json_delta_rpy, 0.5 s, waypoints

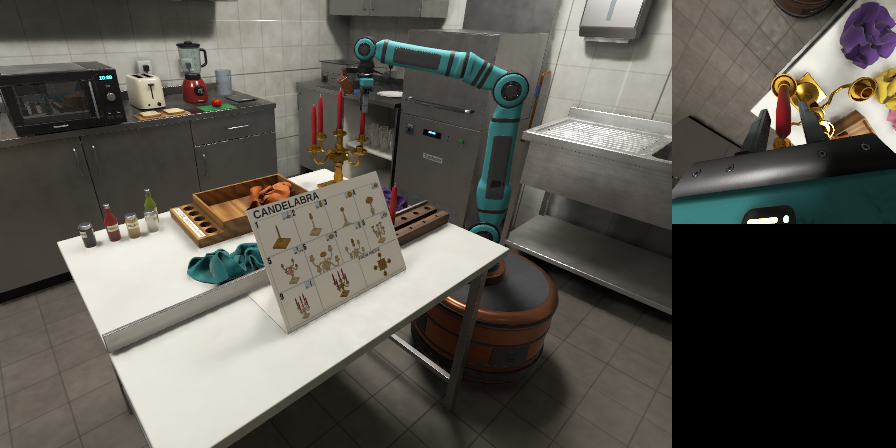R 574 212 323, 0 0 -100, -73 68 0, 40. Base. Camera -337 1586 663, 53 -70 -47, -79 -61 2

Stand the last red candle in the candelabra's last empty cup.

{"arm": {"position": {"x": -5.6, "y": 4.8, "z": 61.7}}, "base": {"forward": 0.2, "left": -0.1, "turn_left": 0.0}}
